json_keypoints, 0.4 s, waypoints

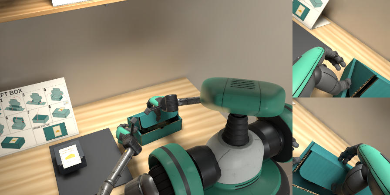R 539 14 995, 23 -1 -97, 97 -1 23, 55, tips 14 11 124, 24 81 126, 7 81 125, -10 40 65, -22 39 59. L 551 133 941, 55 -68 -49, -75 -66 8, 30, tips 19 -25 124, 24 -70 125, 6 -70 125, -10 -40 66, -22 -39 59. Base. Camera -410 470 1912, 72 -32 -61, -43 -90 -4
{"right": {"points": [511.3, 15.4, 1111.7, 502.8, 14.1, 986.3, 575.9, 13.5, 1003.8], "thumb": [13.7, 10.9, 124.2], "index": [23.7, 80.9, 125.9], "middle": [6.6, 81.2, 125.4], "ring": [-9.9, 40.2, 65.1], "little": [-21.7, 39.5, 59.1]}, "left": {"points": [485.5, 213.7, 1000.2, 532.9, 116.1, 943.3, 570.0, 149.0, 939.5], "thumb": [19.4, -25.2, 124.4], "index": [23.8, -70.1, 125.4], "middle": [5.9, -69.7, 125.0], "ring": [-10.1, -40.4, 66.0], "little": [-21.7, -39.0, 59.3]}, "base": [0.0, 0.0, 0.000]}

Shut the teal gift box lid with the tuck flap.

{"right": {"points": [500.4, 12.9, 1092.5, 513.7, 11.8, 969.5, 570.1, 13.9, 990.3], "thumb": [16.6, 16.9, 124.2], "middle": [6.5, 81.2, 125.3], "ring": [-9.9, 40.8, 67.1], "little": [-21.2, 39.5, 58.2]}, "left": {"points": [486.0, 213.2, 995.9, 531.7, 114.8, 938.1, 571.6, 150.3, 934.0], "thumb": [6.1, -21.1, 123.5], "little": [-21.2, -39.5, 59.0]}}
